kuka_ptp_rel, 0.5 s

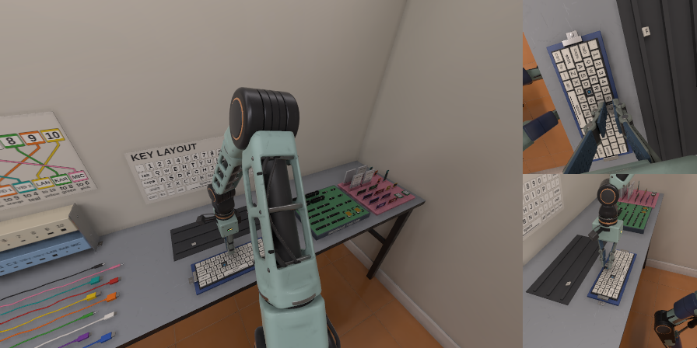R joints 26 35 17 115 -19 32 -76, 456 -90 49, -1 0 -100, 99 -17 -1, 15. Torso joints 360. Camera -8 84 716, 68 -47 -56, -57 -82 0

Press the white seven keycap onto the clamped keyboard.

PTP_REL {A1 -0.39, A2 0.99, A3 -0.46, A4 0.10, A5 -0.60, A6 -1.20, A7 0.32}
GRIP(9.7)
